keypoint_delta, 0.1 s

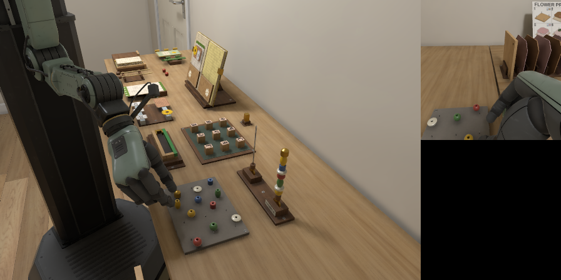R -89 451 493, 55 83 0, -1 0 -100, 12, tips 20 34 149, 21 79 151, 8 52 89, -14 48 80. Camera 528, 0 54 84, 100 0 0

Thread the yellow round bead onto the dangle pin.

R512509500500499504500499495t500499500i500500500m499500500r500500500
